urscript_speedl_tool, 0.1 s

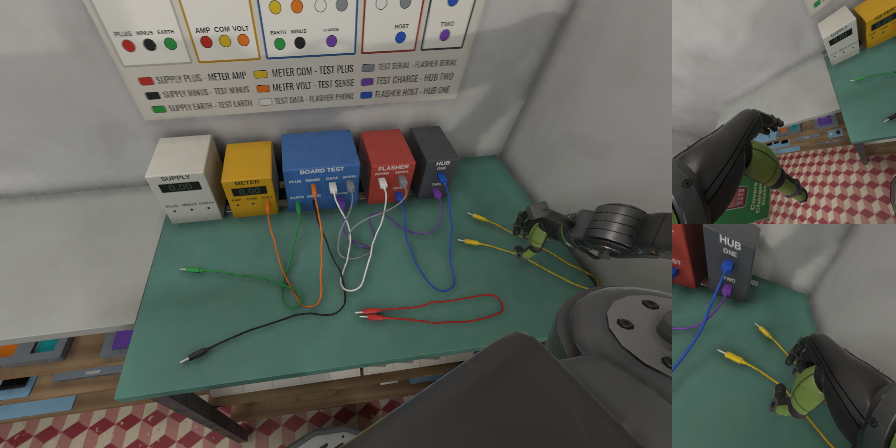R 388 546 410, -20 98 5, 25 0 97, 19, tips 17 23 107, 17 70 108, 6 44 74, -10 40 66, -22 39 60. L -437 316 35, 0 100 0, 49 0 -87, 96, tips 15 12 123, 21 -106 124, 4 -106 125, -13 -107 122, -28 -104 102. Base. Head -29 49. Camera 576, 0 76 65, 100 0 0

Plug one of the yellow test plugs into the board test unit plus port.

speedl(in_tool([-0.007, -0.003, -0.130, 0.00, 0.00, 0.00]), a=5) # right
rq_move(208) # right
set_thumb([0.000, 0.000, 0.000]) # right
set_index([0.000, 0.000, 0.000]) # right
set_middle([0.000, 0.000, 0.000]) # right
set_ring([0.000, 0.000, 0.000]) # right
set_little([0.000, 0.000, 0.000]) # right
speedl(in_tool([0.000, 0.000, 0.000, 0.00, 0.00, 0.00]), a=5) # left
rq_move(0) # left
set_thumb([0.000, 0.000, 0.000]) # left
set_index([0.000, 0.000, 0.000]) # left
set_middle([0.000, 0.000, 0.000]) # left
set_ring([0.000, 0.000, 0.000]) # left
set_little([0.000, 0.000, 0.000]) # left
set_base([0.000, 0.000, 0.00])
set_head([0.00, 0.00])
